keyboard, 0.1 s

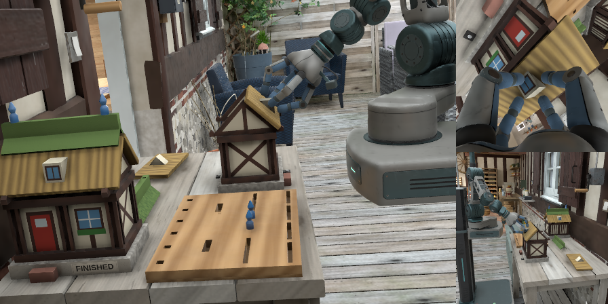R 99 237 1408, -76 64 5, -64 -77 5, 42, tips 0 -32 157, 35 0 158, 0 29 155, -35 0 157. Base. Camera 460, -2 25 97, 100 10 0

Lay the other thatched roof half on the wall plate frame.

> z6
